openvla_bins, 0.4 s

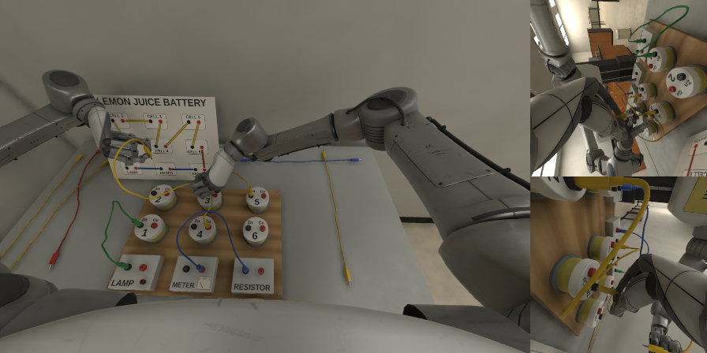R -213 30 587, -86 28 42, -3 81 -58, 0, tips 18 42 122, 19 60 124, 7 47 80, -11 44 71. L -318 -65 525, 83 25 51, -11 -81 58, 0, tips 18 -40 121, 19 -62 123, 7 -49 68, -11 -47 60. Base. Camera 614, 0 -59 -81

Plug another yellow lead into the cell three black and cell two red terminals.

128 131 131 128 128 128 0 128 132 126 129 124 126 128 128 125 128 128 125 128 128 128 128 128 128 1 127 128 128 128 128 128 128 128 128 128 128 128 128 128 128
